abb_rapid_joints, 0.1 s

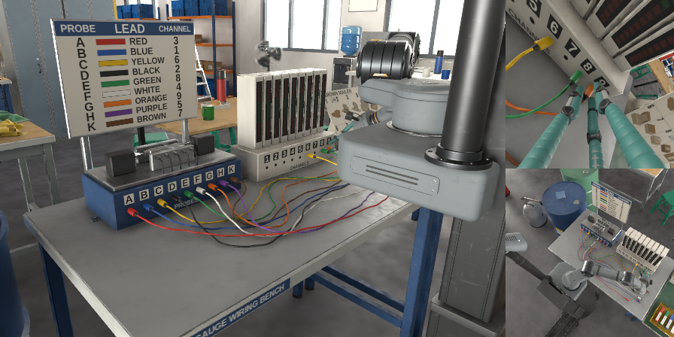R joints 26 44 78 76 -78 -57 139, 587 -458 60, 80 2 -60, 60 3 80, 25. Torso joints 877. Base. Camera -257 768 480, 69 -65 -33, -69 -73 0
MoveAbsJ [25.5,43.9,77.9,75.6,-77.6,-57.3,138.7], vmax, fine, tool0;
g_MoveTo 25.4;
Set_torso [876.7];
Set_base [0.0,0.0,0.0];

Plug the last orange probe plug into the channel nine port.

MoveAbsJ [23.9,46.1,79.3,73.3,-78.7,-57.7,139.9], vmax, fine, tool0;
g_MoveTo 27.8;
Set_torso [882.9];
Set_base [0.1,0.0,0.0];
